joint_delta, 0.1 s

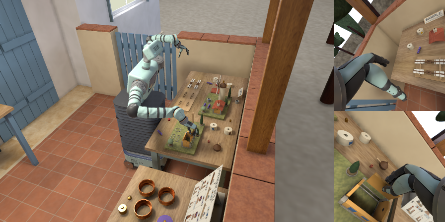R joints 55 94 -45 102 90 -58 52, 566 -425 118, 3 1 -100, 100 -6 3, 2, tips 12 32 105, 19 46 106, 5 47 105. L joints 97 147 -53 141 132 -104 100, 290 432 302, 0 0 -100, -71 -71 0, 81, tips 13 10 103, 18 -89 104, 3 -90 105. Torso joints 161. Base. Camera 797 -1606 1231, -26 75 -60, 95 30 -4

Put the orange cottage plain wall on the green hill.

R502497498509475491525498t502515495i498492497m500493497
